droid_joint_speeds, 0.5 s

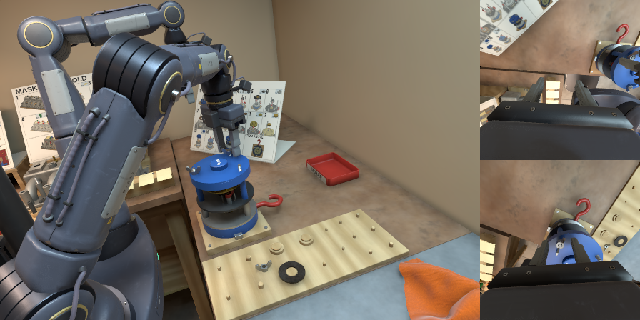R joints -34 50 25 68 -31 83 33, 424 135 205, 0 0 -100, 48 -87 0, 46. L joints -4 0 -8 87 -20 92 -5, 372 346 312, 0 0 -100, 0 -100 0, 62. Torso joints 458. Base. Camera 300 -563 525, 19 87 -45, 95 -28 -16

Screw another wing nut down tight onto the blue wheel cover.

[-0.04, -0.04, 0.14, 0.17, -0.04, -0.04, -0.20, 0.58, 0.00, 0.00, 0.00, 0.00, 0.00, 0.00, 0.00, 0.43, 0.001, 0.000, 0.000, 0.000]
